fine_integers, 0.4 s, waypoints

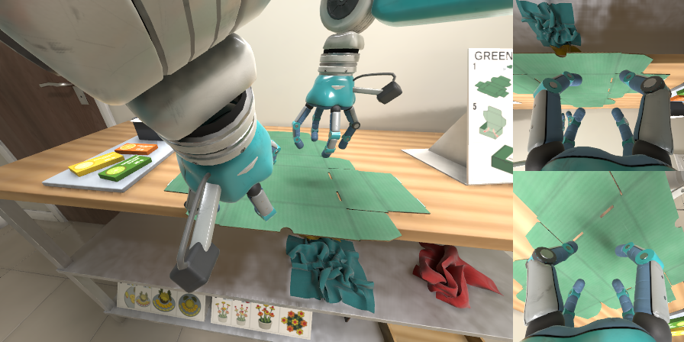R 521 -43 94, 0 1 -100, -19 98 1, 73, tips 0 -46 123, 39 0 123, 0 40 123, -40 0 123. L 347 78 93, 58 5 -81, -63 66 -41, 72, tips 0 47 123, 39 0 123, 0 -39 123, -39 0 123. Base. Head 12 32. Camera 164 19 234, 83 18 -53, 21 -98 0
52095,-4278,9413,-2930,31249,157,7317,0,-4630,12329,3932,0,12328,0,4027,12346,-4029,0,12345,34718,7836,9267,-10589,23108,-2745,7243,0,4651,12331,3914,0,12325,0,-3932,12334,-3933,0,12334,0,0,0,2082,5536

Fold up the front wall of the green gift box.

53060,-2012,7445,-8581,30142,44,5997,0,-3905,12331,3717,0,12330,0,3656,12348,-3658,0,12347,34450,6132,7696,-10094,21965,-3183,5987,0,3902,12335,3699,0,12327,0,-3671,12337,-3672,0,12336,-1,0,0,2079,5536
